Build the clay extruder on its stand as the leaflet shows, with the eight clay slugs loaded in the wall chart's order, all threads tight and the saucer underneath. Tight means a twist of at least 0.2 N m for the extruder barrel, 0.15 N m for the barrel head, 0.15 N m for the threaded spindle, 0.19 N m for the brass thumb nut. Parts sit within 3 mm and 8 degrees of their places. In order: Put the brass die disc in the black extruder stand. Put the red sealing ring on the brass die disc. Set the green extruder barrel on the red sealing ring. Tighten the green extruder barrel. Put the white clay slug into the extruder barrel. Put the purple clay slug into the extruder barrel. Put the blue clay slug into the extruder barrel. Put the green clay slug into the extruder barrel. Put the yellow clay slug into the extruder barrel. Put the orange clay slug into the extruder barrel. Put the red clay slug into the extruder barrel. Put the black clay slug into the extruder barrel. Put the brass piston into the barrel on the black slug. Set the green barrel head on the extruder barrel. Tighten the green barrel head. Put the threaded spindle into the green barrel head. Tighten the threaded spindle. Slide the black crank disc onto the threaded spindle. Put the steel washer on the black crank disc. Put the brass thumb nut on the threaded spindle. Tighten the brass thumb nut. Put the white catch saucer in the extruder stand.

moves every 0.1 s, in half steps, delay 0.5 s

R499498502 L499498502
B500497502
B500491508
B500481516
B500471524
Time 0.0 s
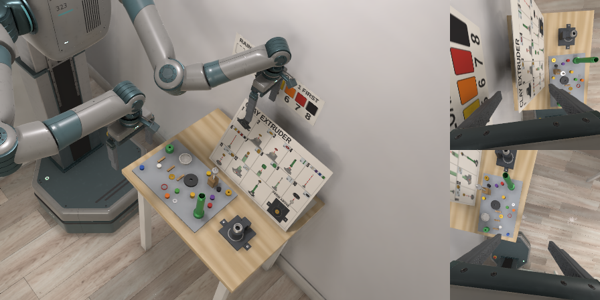C555 R462791437500600500434500425128e395718386 L567788492500600500434500425128e489753489

B500462532
B500454539
B501447545
L497498501 B501441550
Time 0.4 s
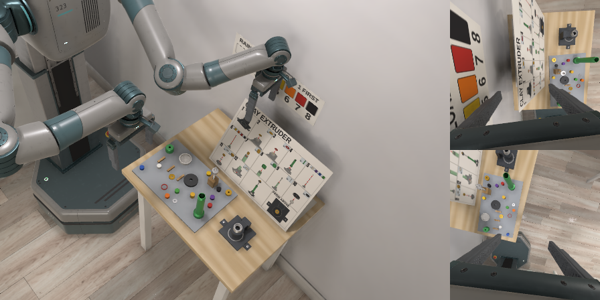C555 R463791437500600500436500423128e396718384 L566788494500600500436500423128e487753489

B502436555
B502432558
B502430560
B502429560
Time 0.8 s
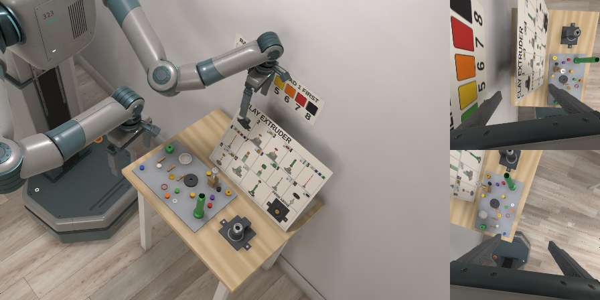C555 R462791431500600500445500417128e402718371 L559788499500600500445500417128e481753485

B502429560
B502431558
B502435556
B502440552
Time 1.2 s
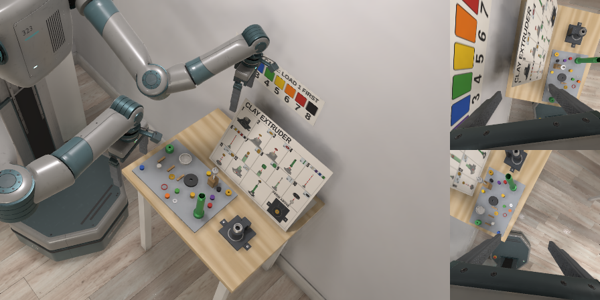C555 R463791423500600500457500410128e410718358 L549788505500600500457500410128e475753481

B501445547
R499498506 B500452541
B500460534
B500468527
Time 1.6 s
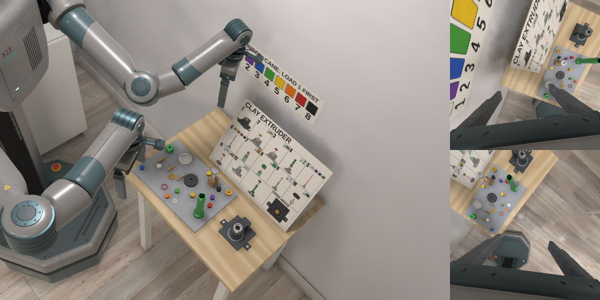C555 R465791414500600500473500404128e424718341 L535788509500600500473500404128e467753474

B500477519
B500488511
B500495506
B500495511
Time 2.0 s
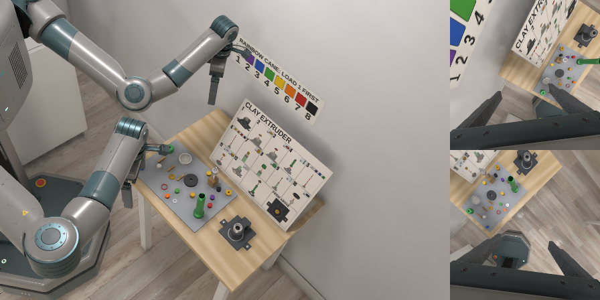C555 R468791408500600501487500401128e440718328 L524788512500600500487500401128e461753466

B500489524
B500482537
B500476549
B501471560
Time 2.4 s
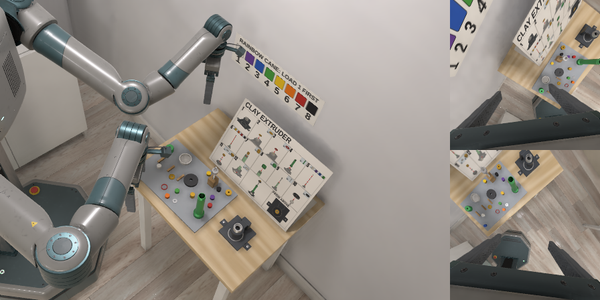C555 R469791406500600501491501400128e444718326 L521788512500600500491500400128e460753464

B502466568
B502464574
B502463578
B502462580
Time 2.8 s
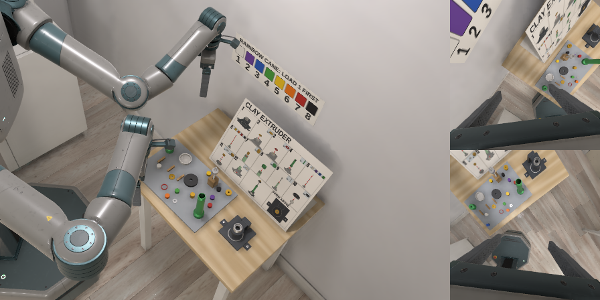C555 R472791412500600500501500400128e456718329 L514788523500600500501500400128e457753468

B502463578
B502465573
B502468566
B501472558
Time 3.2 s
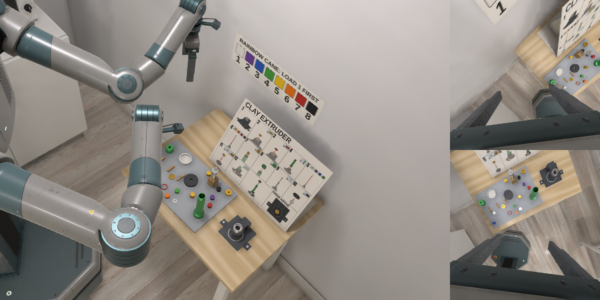C555 R477791423500600500519500402128e473718336 L498788539500600500519500402128e453753474

B501478547
B500484534
B500490521
hold
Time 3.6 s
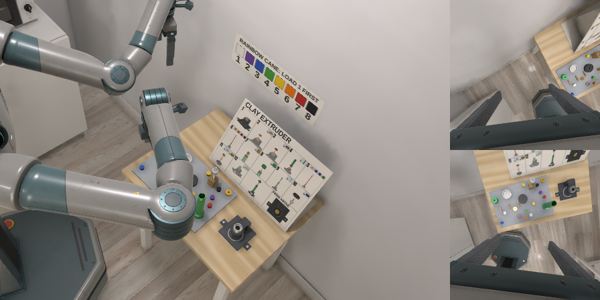C555 R480791437500600500540500408128e495718352 L475788555500600500540500408128e445753482

hold
hold
hold
hold
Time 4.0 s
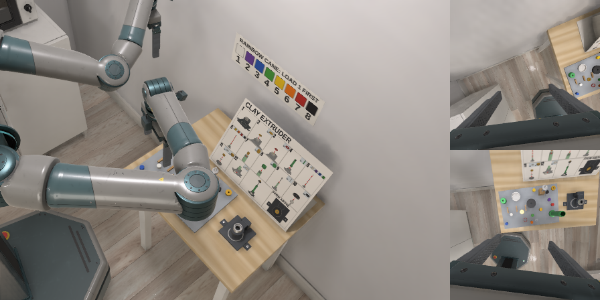C555 R480791445500600500551500414128e508718366 L460788562500600500551500414128e439753486

R502516505500506500500
R508538511500512500460
R518566523500524500460
R526586532500536500460
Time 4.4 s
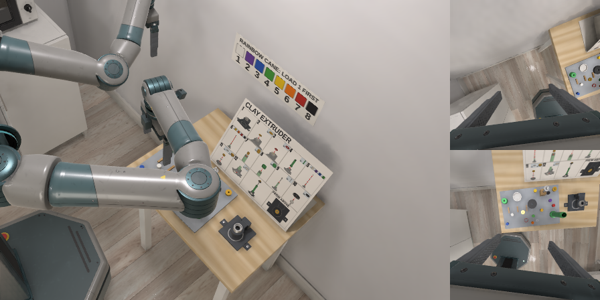C555 R480791446500600500552500414128e508718366 L460788562500600500552500414128e439753486

R532606539501550498460
R534618542501560498460
R534626542501568498481
R533630542501572498500
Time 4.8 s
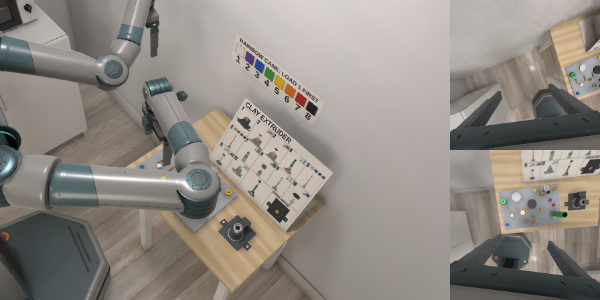C555 R482796447500600500547500412093e508721367 L460788562500600500552500414128e439753486

R530632538501574498500
R526634532501572498500e478584538
R520632526501566498500
R515624519501558498500
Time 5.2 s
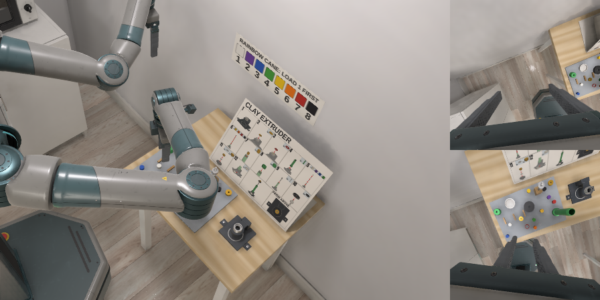C555 R487814454499600500519500402036e507732372 L460788562500600500552500414128e439753486

R509608514502546496500
R505590507502534496500
R503566504501522498500
R500546500501512498500
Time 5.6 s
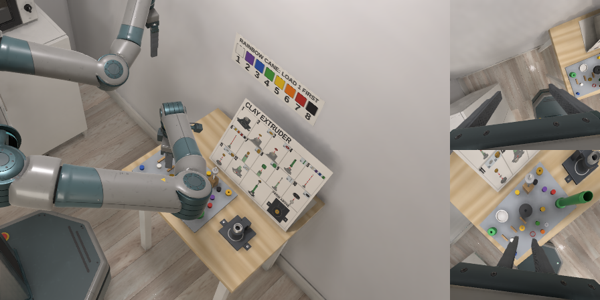C555 R492835459499600499480499402036e504745378 L460788562500600500552500414128e439753486

hold
R497510501
R497502501
hold
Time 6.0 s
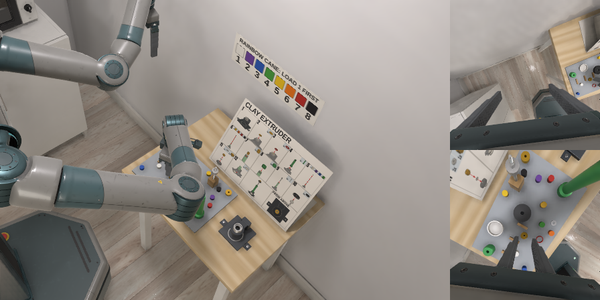C555 R493851461500600500459500409036e500755381 L460788562500600500552500414128e439753486

hold
hold
hold
hold
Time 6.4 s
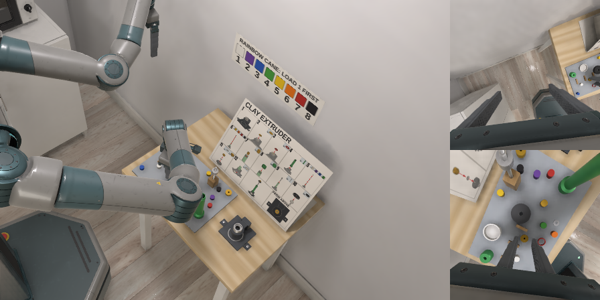C555 R493854461500600500457500410036e500757381 L460788562500600500552500414128e439753486

R496496500
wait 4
R500502500
R502506501
R502510501
R500512500
R500512500
R498512499
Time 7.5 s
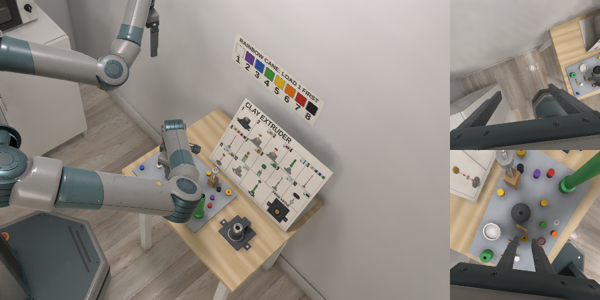C555 R493854461500600500457500410036e500757381 L460788562500600500552500414128e439753486

R497512501
R497512501
R497512501
R498512499
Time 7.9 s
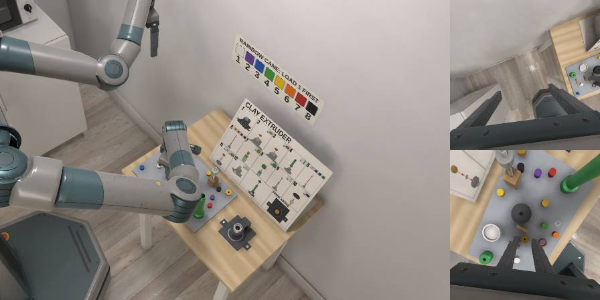C555 R494856461500600500457500410036e499758382 L460788562500600500552500414128e439753486

R498512499
R498512499
R498512499
R498512499
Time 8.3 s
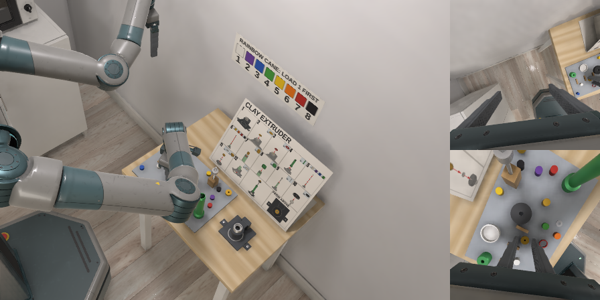C555 R493858461500600500457500410036e499759382 L460788562500600500552500414128e439753486

R498498499
hold
hold
hold
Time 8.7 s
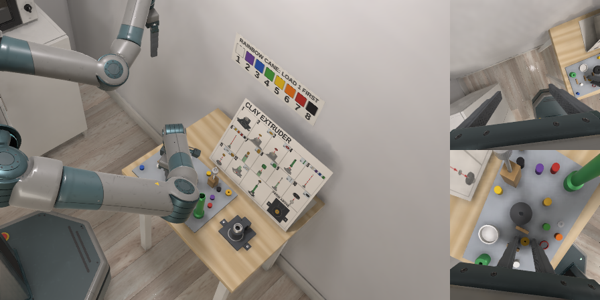C555 R494860461500600500457500410035e498761382 L460788562500600500552500414128e439753486

hold
hold
R498496499
R498494499500500500483
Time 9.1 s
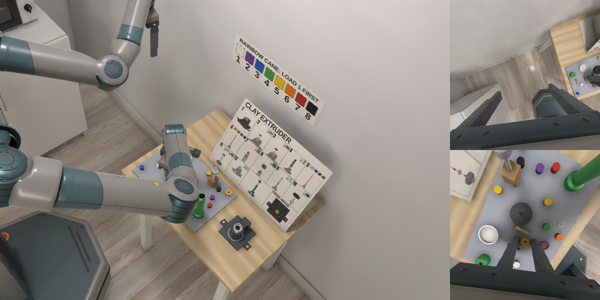C555 R494860461500600500457500410035e498761382 L460788562500600500552500414128e439753486

hold
hold
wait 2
R497498501500500500494
hold
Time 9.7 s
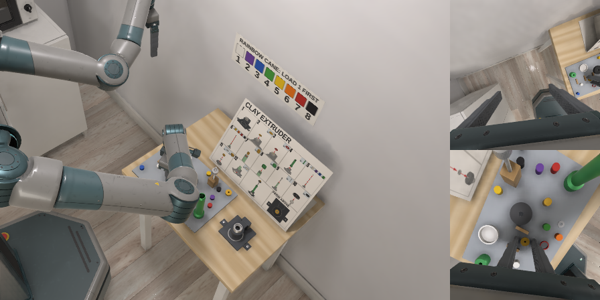C555 R494860461500600500457500410028e498760382 L460788562500600500552500414128e439753486

hold
R501480503
R507460504
R525432504500496500500
R543414500500490500500
R563404487500486500500
R578404475500482500500
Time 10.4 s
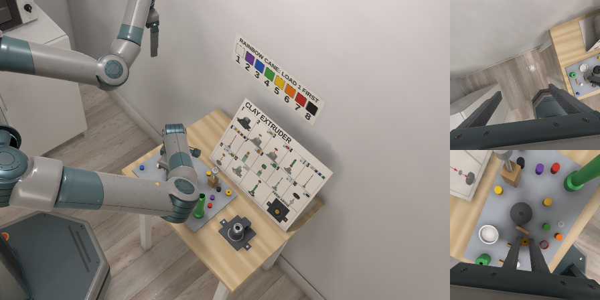C555 R493860461500600500457500410023e498760382 L460788562500600500552500414128e439753486

R590412456500480500500
R596422444500476500500
R602432433500474500500
R605442428500474500500
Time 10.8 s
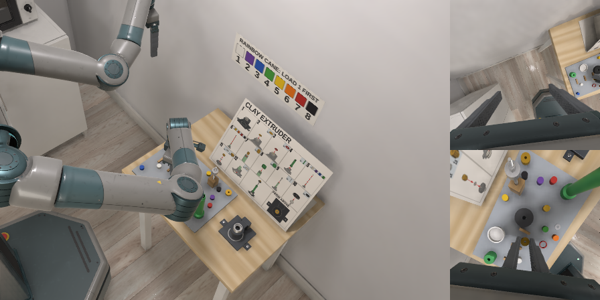C555 R499848462500600500461500408023e501753381 L460788562500600500552500414128e439753486

R604452421498472499500
R604460416498472499500
R604470412498472499500
R601476408498472499500
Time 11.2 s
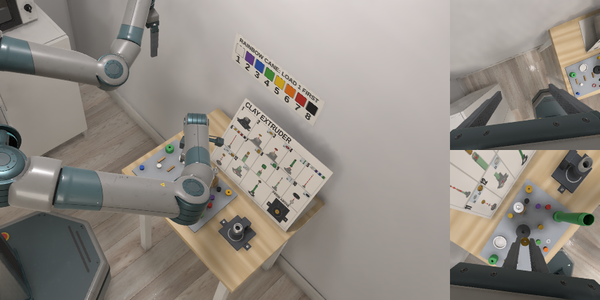C555 R514835454500600501472501404023e505744372 L460788562500600500552500414128e439753486

R600486405500474500500
R598494402501474498500
R592508399501476498500
R584520397499476497500
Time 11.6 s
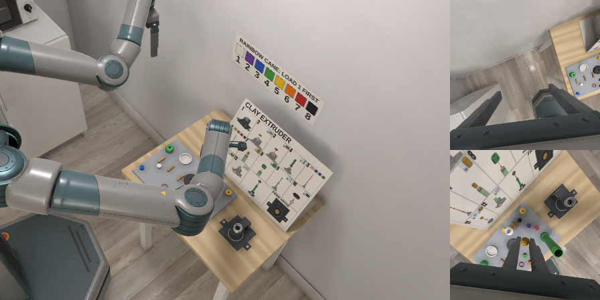C555 R529829443500600500486500401023e506739365 L460788562500600500552500414128e439753486

R572536400498478499500
R556548408498482499500
R534556425498486499500
R516558443499490497500
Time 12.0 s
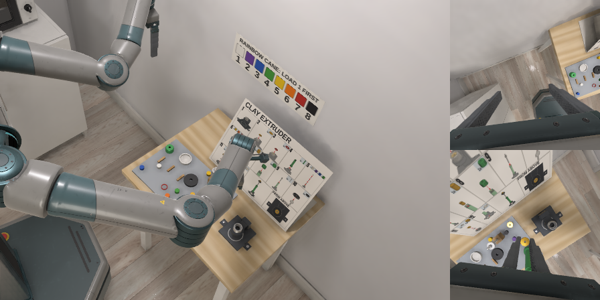C555 R548828426500600501502501400023e506737355 L460788562500600500552500414128e439753486

R503548463
R497536476501496498500
R495520488
hold
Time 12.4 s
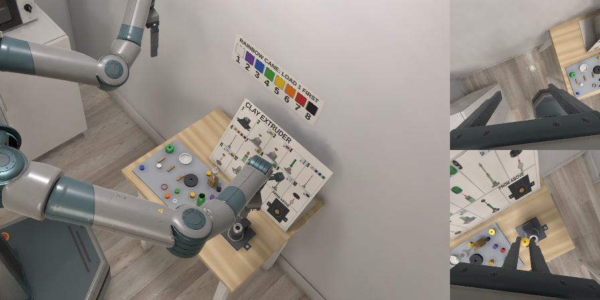C555 R558835411499600500513500401023e505740350 L460788562500600500552500414128e439753487

hold
hold
hold
hold
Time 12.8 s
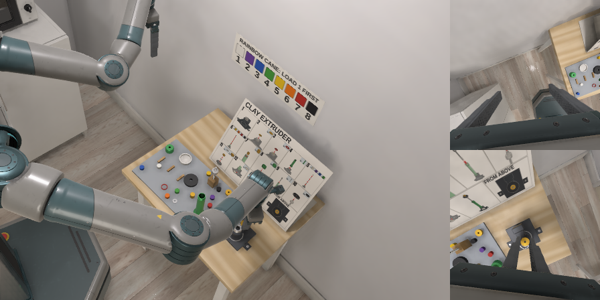C555 R559842406500600500516500401023e503743348 L460788562500600500552500414128e439753487

hold
hold
R496494503
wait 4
R496498500
R491500500
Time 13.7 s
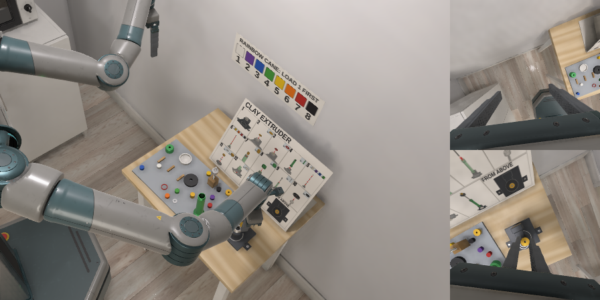C555 R559842406500600500516500401023e503744348 L460788562500600500552500414128e439753487

R487500498
R485500499
R485500499
R484502501
R484504501
R485506499
R487506498
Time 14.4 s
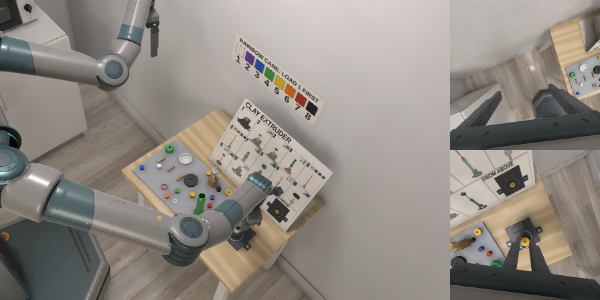C555 R558842406500600500516500401023e503744347 L460788562500600500552500414128e439753487

R489506499
R491506500
R494508499
R496510500
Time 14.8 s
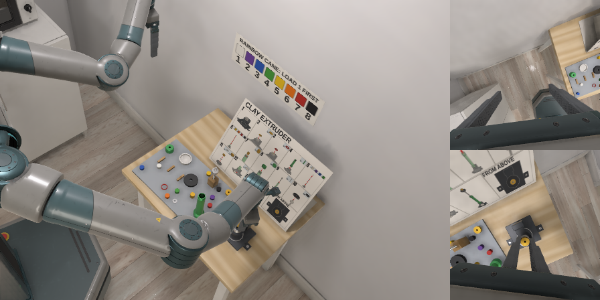C555 R556843406500600500516500401023e503744346 L460788562500600500552500414128e439753487

R497512501
R497510501
R497506501
R497496501
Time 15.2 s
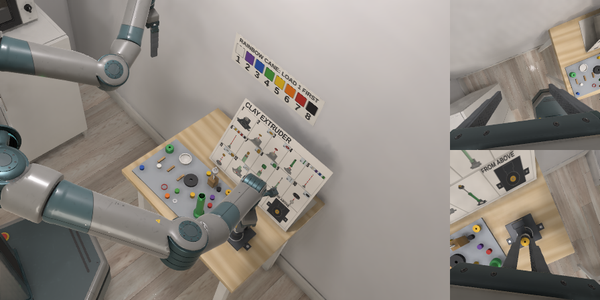C555 R554845406500600500516500401023e503745345 L460788562500600500552500414128e439753487

hold
hold
hold
hold
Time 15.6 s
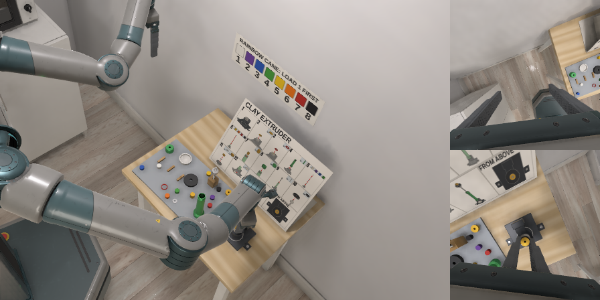C555 R554846406500600500516500401023e503745346 L460788562500600500552500414128e439753487

hold
R497498501500500500510
R497498501500500500508
hold
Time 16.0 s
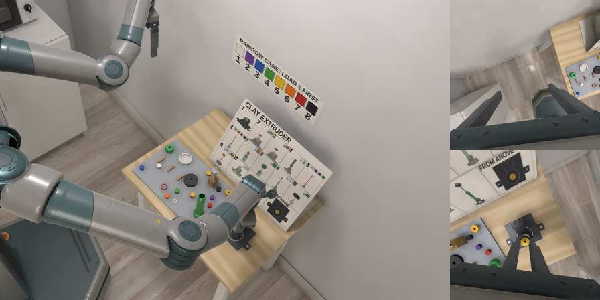C555 R554846406500600500516500401023e502745346 L460788562500600500552500414128e439753487

hold
hold
hold
R486484488500500500505
R472470476
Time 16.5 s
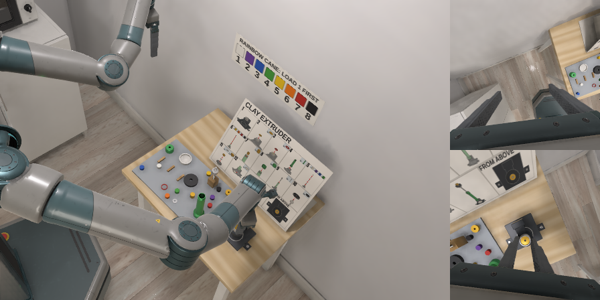C555 R554846406500600500516500401032e503745346 L460788562500600500552500414128e439753487

R447454464
R418446462500498500500
R391448476
R370454494
R360466518499498502500
R356478536
